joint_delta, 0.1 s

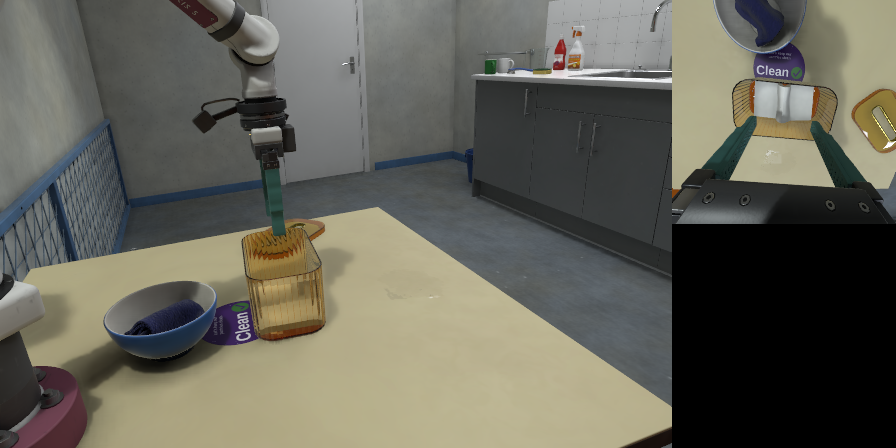R joints 21 25 103 -16 60 13, 367 -139 906, 0 0 -100, 77 64 0, 80. Camera -179 -524 1134, 83 43 -35, 44 -90 -7

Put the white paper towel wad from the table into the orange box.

R500473469476575476500
